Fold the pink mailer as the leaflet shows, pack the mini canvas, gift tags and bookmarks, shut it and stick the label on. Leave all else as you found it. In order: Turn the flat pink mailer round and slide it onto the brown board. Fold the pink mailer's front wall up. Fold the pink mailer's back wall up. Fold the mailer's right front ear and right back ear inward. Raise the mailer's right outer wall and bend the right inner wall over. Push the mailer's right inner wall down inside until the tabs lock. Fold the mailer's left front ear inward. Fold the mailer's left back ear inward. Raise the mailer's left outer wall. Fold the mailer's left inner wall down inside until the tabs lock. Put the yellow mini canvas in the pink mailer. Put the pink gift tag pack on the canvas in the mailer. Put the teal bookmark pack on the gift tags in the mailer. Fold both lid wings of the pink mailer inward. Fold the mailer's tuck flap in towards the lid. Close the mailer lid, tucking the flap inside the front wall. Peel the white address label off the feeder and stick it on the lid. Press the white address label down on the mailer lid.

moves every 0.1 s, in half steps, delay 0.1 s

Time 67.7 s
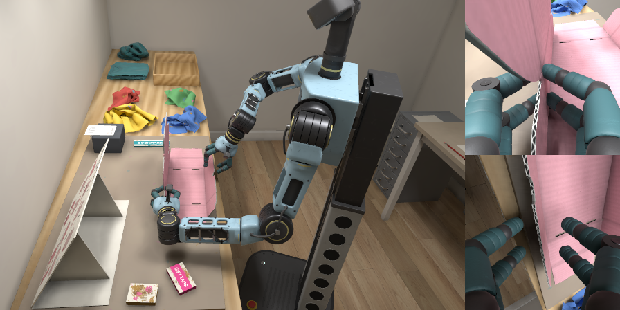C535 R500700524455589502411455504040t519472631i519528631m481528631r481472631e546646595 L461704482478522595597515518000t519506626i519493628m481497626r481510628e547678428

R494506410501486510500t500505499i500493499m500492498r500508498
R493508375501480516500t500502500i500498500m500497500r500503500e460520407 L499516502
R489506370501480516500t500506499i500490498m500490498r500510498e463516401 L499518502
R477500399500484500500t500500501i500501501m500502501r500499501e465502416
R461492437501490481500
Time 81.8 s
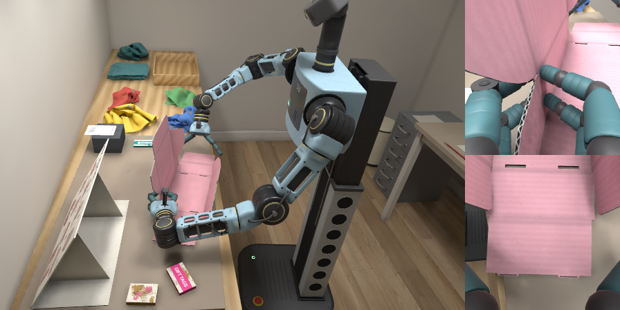C535 R484709552496580441400500505112t518407614i519593614m481594613r481406613e542639629 L459704478478524595598510520000t518504625i519491628m481495627r481508626e543670438

R506494498498500501500
R533474492492502500500 L501510504502500501500
R567452487482504501500 L501512504503500503500
R591434484475504501500 L503512503
R598428478471504500500 L503514503501500504500
R574428455473504500500 L503516503502500506500
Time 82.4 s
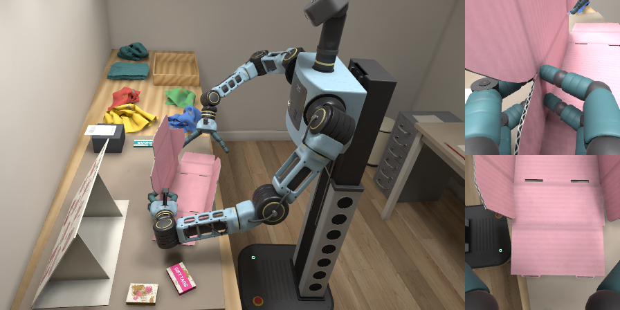C535 R494701550494574433400499508112t518407614i519593614m481594613r481406613e552633635 L459704478478523595597511520000t518504625i519491629m481495627r481508626e543670438

R544432429477504500500e509482508
R508444408483502499500
R481460406489500499500
R461478424
R449490454
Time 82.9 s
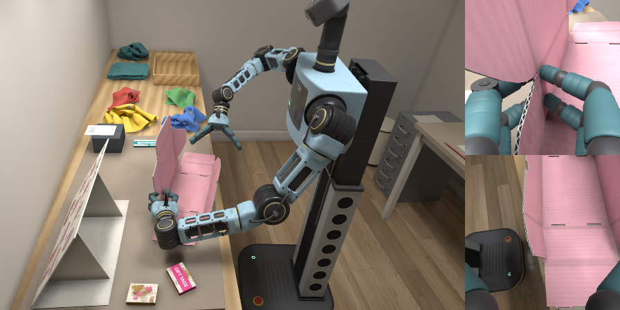C535 R500689535493565424400500510112t518407614i519593614m481594613r481406613e548634633 L460704478477522595597514520000t519503624i519491629m481495627r481508626e544670438

R445500491498500501500
R445504518
R441506528
R438506524i500502498 L501516504t500488493m500529478
R436506515i500503497
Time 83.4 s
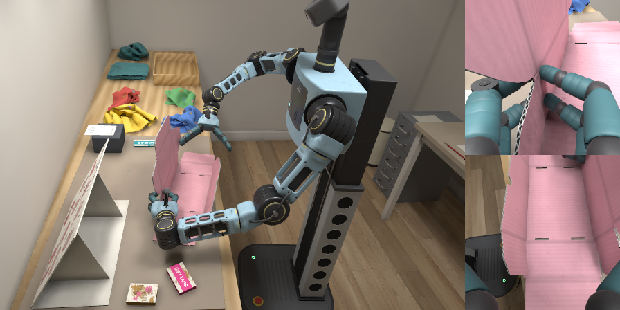C535 R490689534493564424400500509112t518407614i519592614m481594613r481406613e544637631 L460704478477522595597513520000t518503624i519491629m481495627r481508626e544670438

R445508506
R487510514502500499500i500504496
R532516530504500501500
R542540557512500499500i500505496
R528570573518500497500i500504496
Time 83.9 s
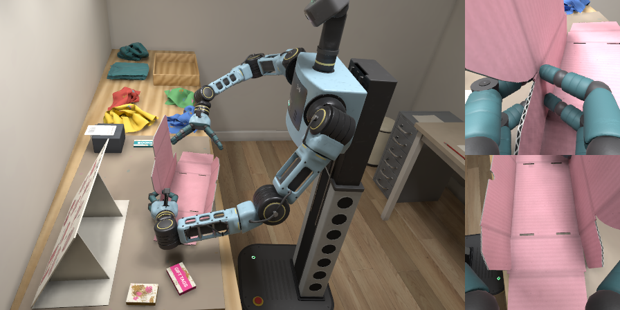C535 R484691537493565424400500509112t518407614i519592614m481594613r481406613e543638629 L459704477477522595597513520000t519503624i519491629m481495627r481508626e544670438

R504598570528500496500i500501499
R492610557532500497500e486512487
R491584534528500496500
R493546519
hold
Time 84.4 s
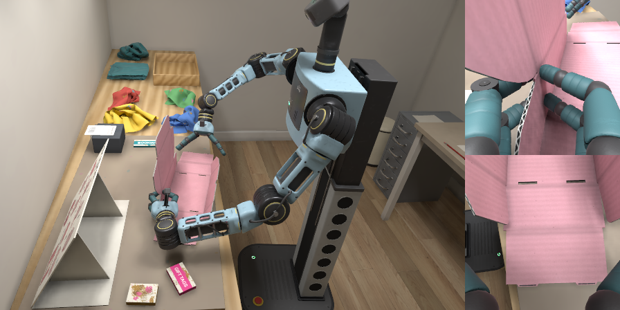C535 R487709550494577437400500509112t518407614i519594613m481594613r481406613e544638630 L460704477477522595597513520000t519503624i519491629m481495627r481508626e544670439

hold
R498502499
hold
R490506493 L501518504
R477514484498496501500
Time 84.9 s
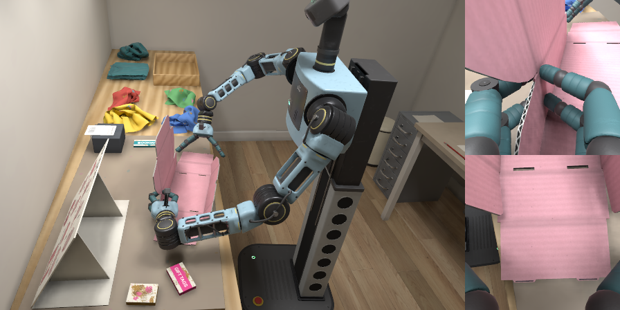C535 R486710551495579439400500509112t518407614i519594613m481594613r481406613e544638630 L460704477477522595597513520000t519503624i519491629m481495627r481508626e544670439

R471518471
R475516457502496501500 L501520504
R485510456506498500500
hold
hold
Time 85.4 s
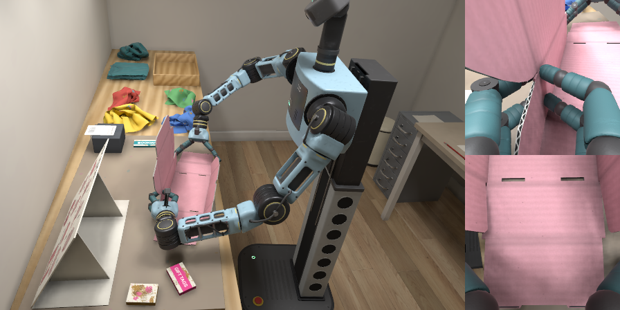C535 R483713545496579439400500507112t518407614i519594613m481594613r481406613e539642625 L460704477477522595597514520000t519503624i519491629m481495627r481508626e544670439

hold
R496500495
Rt501497498
Rt501502502m500496503r500504503
R499496496502500499500t500505504i500494505m500494505r500506505
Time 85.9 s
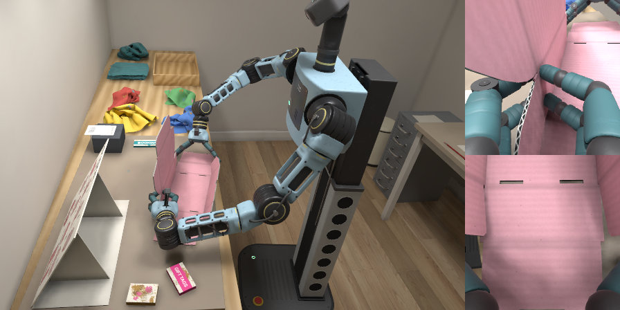C535 R482713544495580440400500508112t519405613i519594613m481594613r481407614e538642624 L460704478477522595597514520000t519503624i519491629m481495627r481508626e543670439

R501492498504500499500t500506505r500506505
R501490498506500500500i500494505
R501490498506500500500t500504503i500493505m500496503r500504503
R501488496508498500500m500496503r500504503
R499488498510498499500i500495504
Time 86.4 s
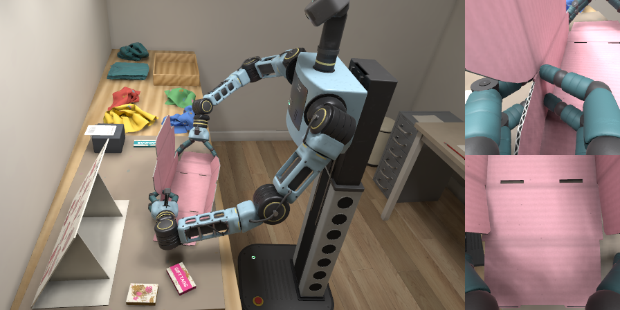C535 R483711545495581442400500508112t518412618i519589617m481588618r481413619e538641625 L460704477477522595597514520000t519503624i519491629m481495627r481508626e543670439

R499488496510498499500t500503502i500495503m500496502r500504502
R501488496510498499500t500503502i500495503m500497502r500503502
R500488494510498499500t500503502i500496503m500497502
R500488494511498501500t500504502i500496503m500497502r500503502
R500486492513498500500i500496503
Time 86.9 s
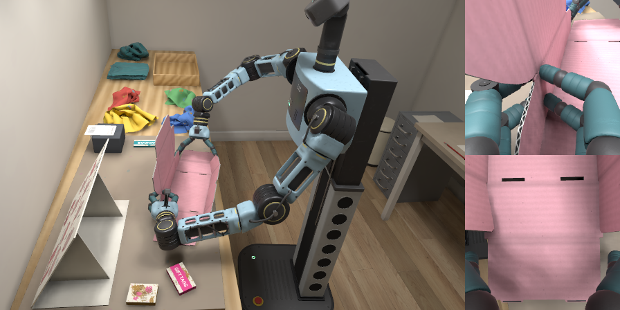C535 R483709545496585448400501509112t518415620i519584620m481583621r481417622e537640625 L460704477477522595597514520000t519503624i519491629m481495627r481508626e543670438

R501486489513498500500m500498501r500503501
R500486485512496499500t500503502i500495503m500497502r500504502
R500490487514498498500t500506503i500492504m500493503r500507503
R500492487514498498500m500493503r500507503
R500494485516500497500t500510505i500489505m500489505r500511505
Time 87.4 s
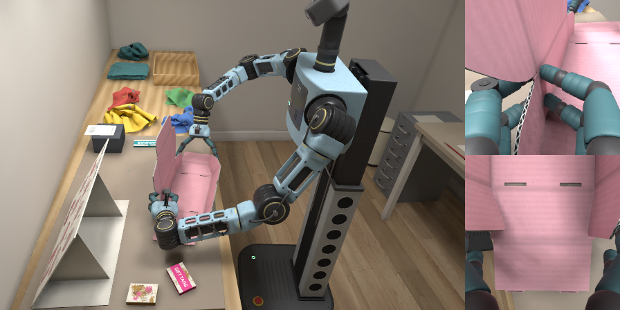C535 R484706543497589455400500508112t518421623i519578624m481578624r481423625e535639624 L460704478477522595597514520000t519503624i519491629m481495627r481507626e543670439

R499496484518500499500t501507504i500493503m500493503r500507503
R497496482518500499500
R496498480518500499500t500503502i500496502m500497502r500503502
R494496479520500498500t500505503i500493503m500494503r500505503
R495496476522500498500t500508504i500490505m500490504r500509504
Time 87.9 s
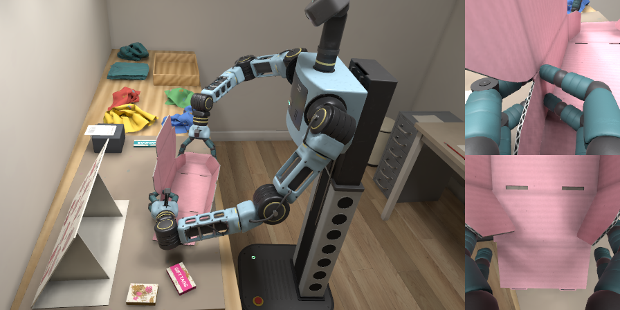C535 R484705541497594466400500507112t518429627i519571627m481569628r481432629e530639620 L460704478477522595597514520000t519503624i519491629m481495627r481507626e543670439

R497494474522500498500t500509504i500489505m500489504r500510504
R495496470524500497500t500511505i500486506m500487505r500513505
R494496466524500497500t500513503i500484504m500485504r500516503
R495494460527500498500t500511502i500485503m500486503r500514502
R495494454527500498500t500510501i500486502m500488502r500512501
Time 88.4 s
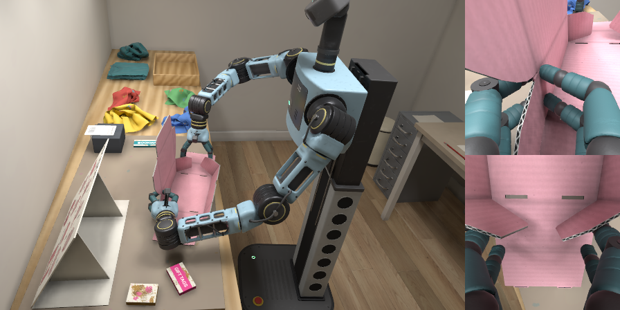C535 R484704535499599483400500507092t518446634i519554634m481550635r481450635e521639609 L460704478477522595597514520000t519503624i519491629m481495627r481507626e543670439

R496494449527500498500t500508500i500486501m500489500r500510500e453492426
R494496445522500498500t500508500i500486500m500490500r500510500
R494498443518500499500t500508500i500486499m500490499r500510499
R494498443512500499500t501508500i500489499m500491499r500509499
R494500443t501500499i500500499m500500499r500500499
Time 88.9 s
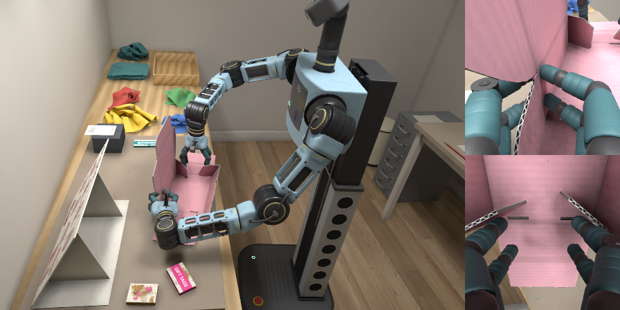C535 R483703526500600498400500507065t518456634i519537634m481537635r481463634e515638597 L460704478477522595597514520000t519503624i519491629m481495627r481507626e543670439

R495500447t501491498i500514498m500514498r500486498
R495502462t500481498i500527497m500526497r500474497
Rt500481498i500527497m500524497r500476497
Rt500484498i500523496
R498502499500500500500t500489498i500517496
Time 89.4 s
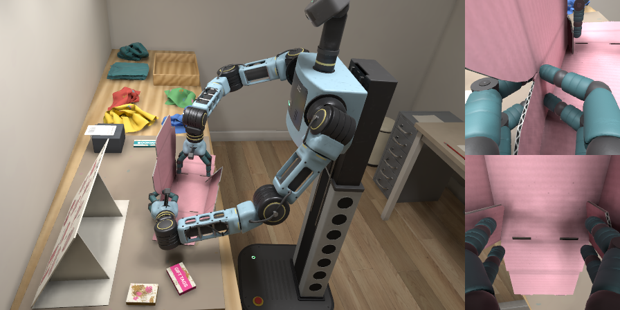C535 R483703518500600500400500507100t519441632i519557632m481557632r481443632e512639588 L460704478477522595597514520000t519503624i519491629m481495627r481508626e543670439

Rt500493498i500512496
Rt500495498i500510496m500503499r500497500
Rm500502500
R496494501t500504500i500501499m500499500r500501500
R497458511t500511504i500485505m500485504r500517504
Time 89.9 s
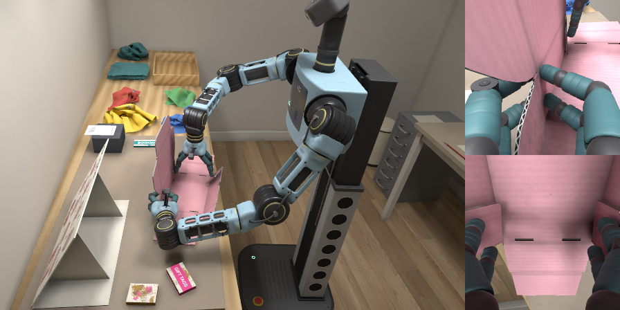C535 R483703518500600500400500507112t519432630i519566630m481563631r481437631e512639588 L460704478477522595597514520000t519503624i519491629m481495627r481508626e543670439

R499422525498500501500t500527506i500461505m500462503r500539502
R503416547488500501500t500538503i500442497m500444495r500557494 L501520504500500500500
R506432565473500502500t500533500i500450493m500451492r500548491
R507456581463500502500t500527493i500463485m500466486r500533487e556486627
R509472587457500502500t500491497i500523499m500525500r500474501e577490636
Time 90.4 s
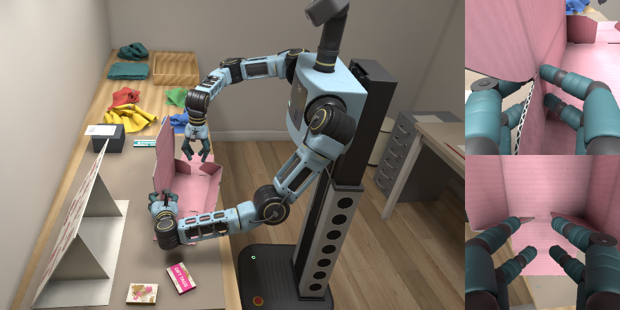C535 R484689525499600491400499507024t519472634i519512631m481510630r481491629e513635597 L460704478477522595597514520000t519503624i519491629m481495627r481508626e544670439

R511484586454500501500t500472498i500544502m500545503r500454504
R511492580452500501500t500471500
R512498569452500501500i500527500
R511502557453500503500
R510506549453500503500
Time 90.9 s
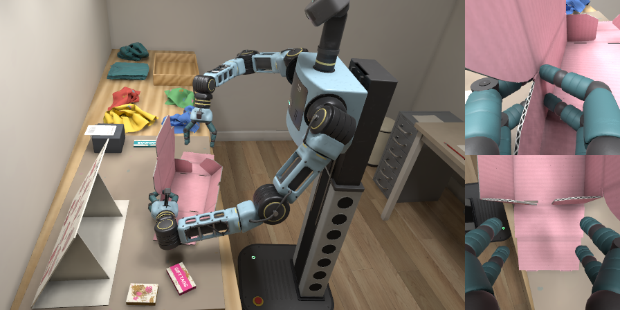C535 R486686541497591459400500507084t519449631i519549631m481549631r481450632e531633623 L460704478477522595597514520000t519503624i519491629m481495627r481508626e543670439

R510510547453500503500
R511512545453500503500
R509512543457502502500
R503508532470502503500
hold
